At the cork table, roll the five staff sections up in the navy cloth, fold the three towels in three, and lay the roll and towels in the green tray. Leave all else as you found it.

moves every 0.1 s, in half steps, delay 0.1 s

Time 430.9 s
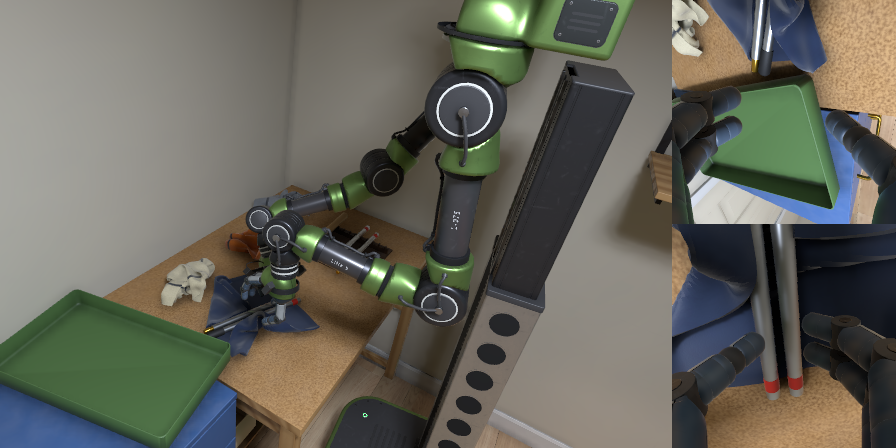C531 R476717497497600504436494576026t500478645i512521646m488521646e543620518 L473685450459588525563547438059t500539645i512462647m488462647e567637419

hold
R501498501
R501498501500502500500
hold
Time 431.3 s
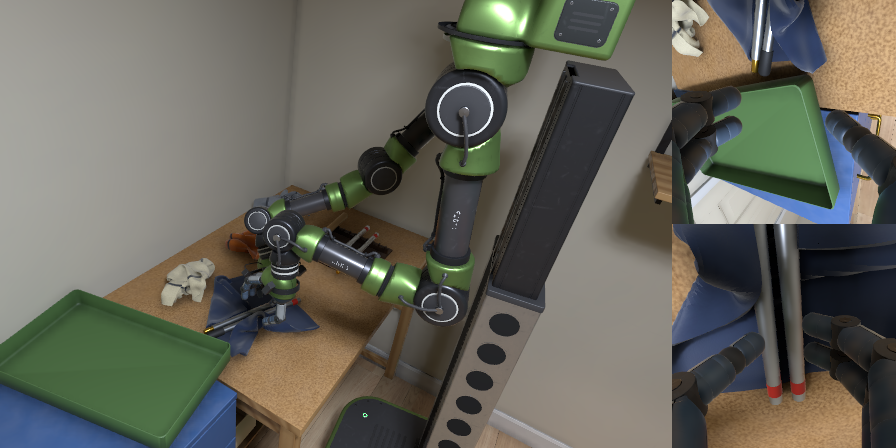C531 R476717496497600504436495576026t500478645i512521646m488521646e542620518 L474685450459588525562547438059t500539645i512462647m488462647e567637419

hold
hold
R507500499t500499500i500501500m500501500
R513502493501500501500
R523506486504500504500
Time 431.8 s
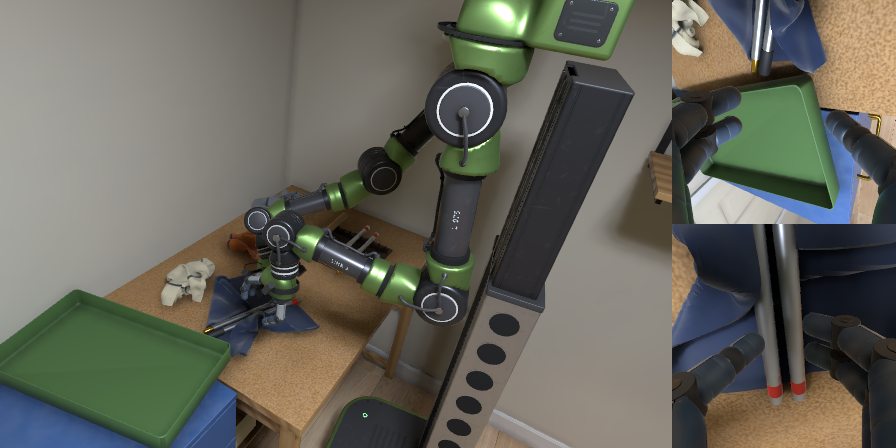C531 R476717496497600504436495577027t500477645i512521646m488522646e542620518 L474685450459588525563547438059t500539645i512462647m488462647e567637419

R528510480507502507500
R528518480509504508500
R524524484509504508500
R514530491
